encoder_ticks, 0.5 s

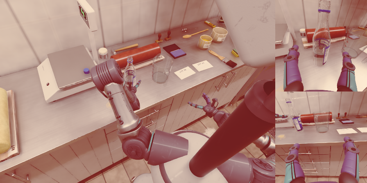R joints 55 52 107 129 8 29 -29, 364 -26 120, 66 73 -17, 74 -67 0, 83, tips 0 -50 96, 8 49 96, -8 49 97. L joints 151 34 -13 144 -5 78 67, 349 317 149, 92 33 -20, 33 -94 -1, 83, tips 0 50 96, 8 -49 97, -8 -49 97. Torso joints 361. Camera -197 140 759, 62 15 -77, 28 -96 4
2675,2635,3271,3513,2134,2377,1714,83,0,-50,96,8,49,96,-8,49,97,3767,2434,1897,3685,1989,2935,2814,83,0,50,96,8,-49,97,-8,-49,97,361

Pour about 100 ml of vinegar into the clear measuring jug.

done
